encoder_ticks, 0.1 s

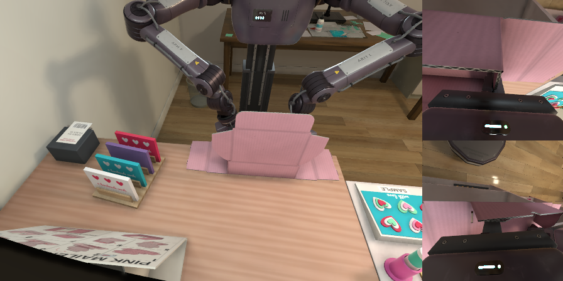R joints 80 42 -110 103 -45 -1 132, 425 -76 875, 0 39 -92, -25 89 38, 0. L joints 79 34 -114 104 -47 -45 151, 501 107 869, 52 0 -85, -1 100 0, 2. Torso joints 805. Base. Camera 1036 -109 1498, -70 -9 -71, -11 99 -2
2957,2531,795,3224,1531,2036,3555,0,2945,2430,754,3231,1511,1537,3762,2,805,0,0,2048

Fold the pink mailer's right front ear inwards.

2957,2532,796,3223,1531,2039,3553,0,2932,2426,727,3227,1560,1514,3738,3,804,0,0,2048
